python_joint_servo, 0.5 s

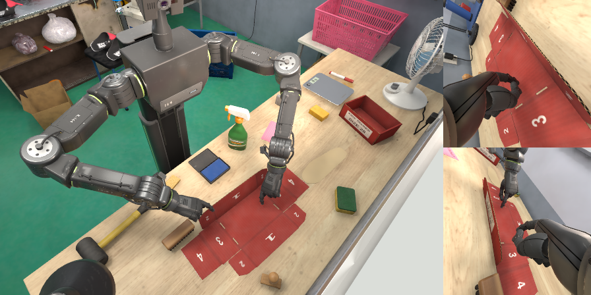R joints 98 69 -111 112 93 -31 -9, 508 -219 104, 10 10 -99, 66 73 15, 0, tips 28 65 80, 24 92 102, 5 34 54, -8 32 50, -18 31 46. L joints 95 24 -117 81 94 -37 -26, 596 59 38, 23 26 -94, -23 95 21, 0, tips 27 -66 79, 26 -89 103, 4 -34 54, -8 -32 50, -18 -32 46. Torso joints 768. Base. Camera 838 -388 919, -47 39 -79, 63 77 0
right.servo_j([1.709, 1.203, -1.938, 1.958, 1.631, -0.544, -0.155])
right.gripper.move(0.000)
right.move_thumb(0.028, 0.065, 0.080)
right.move_index(0.024, 0.092, 0.102)
right.move_middle(0.005, 0.034, 0.054)
right.move_ring(-0.008, 0.032, 0.050)
right.move_little(-0.018, 0.031, 0.046)
left.servo_j([1.660, 0.414, -2.039, 1.413, 1.641, -0.652, -0.454])
left.gripper.move(0.000)
left.move_thumb(0.027, -0.066, 0.079)
left.move_index(0.026, -0.089, 0.103)
left.move_middle(0.004, -0.034, 0.054)
left.move_ring(-0.008, -0.032, 0.050)
left.move_little(-0.018, -0.032, 0.046)
torso.move(0.768)
base.move(0.000, 0.000, 0.000)

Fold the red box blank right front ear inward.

right.servo_j([1.705, 1.205, -1.936, 1.948, 1.656, -0.548, -0.186])
right.move_thumb(0.027, 0.066, 0.080)
right.move_index(0.024, 0.093, 0.102)
right.move_middle(0.004, 0.033, 0.054)
right.move_ring(-0.008, 0.031, 0.050)
right.move_little(-0.018, 0.031, 0.047)
left.servo_j([1.666, 0.458, -2.117, 1.576, 1.407, -0.562, -0.248])
left.move_thumb(0.027, -0.066, 0.080)
left.move_index(0.024, -0.092, 0.102)
left.move_middle(0.004, -0.033, 0.054)
